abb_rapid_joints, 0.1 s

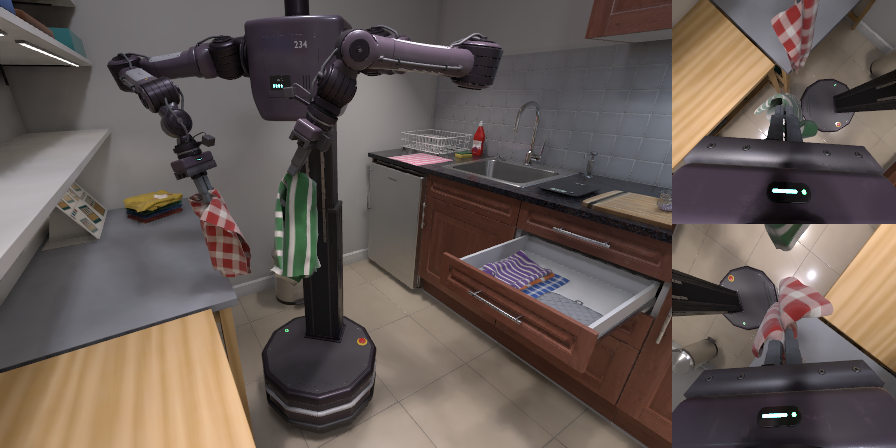R joints 67 74 -87 130 -66 -8 59, 327 -199 1077, 0 27 -96, 99 -13 -3, 4. L joints 72 59 -73 127 -68 5 57, 382 81 1180, 1 -51 -86, -99 13 -9, 2. Torso joints 946. Base. Camera 1091 344 1356, -90 -21 -39, -22 98 -2
T_ROB_R: MoveAbsJ [67.1,74.4,-87.5,130.3,-65.5,-7.8,58.8], vmax, fine, tool0;
T_ROB_R: g_MoveTo 4.4;
T_ROB_L: MoveAbsJ [72.0,59.0,-73.4,126.9,-68.0,4.7,57.4], vmax, fine, tool0;
T_ROB_L: g_MoveTo 2.1;
Set_torso [945.6];
Set_base [0.0,0.0,0.0];

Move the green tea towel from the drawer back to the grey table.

T_ROB_R: MoveAbsJ [67.0,74.5,-87.5,130.5,-65.4,-7.9,58.9], vmax, fine, tool0;
T_ROB_R: g_MoveTo 0.0;
T_ROB_L: MoveAbsJ [72.0,59.1,-73.4,127.1,-68.0,4.7,57.5], vmax, fine, tool0;
T_ROB_L: g_MoveTo 4.2;
Set_base [-5.3,-24.8,-6.9];
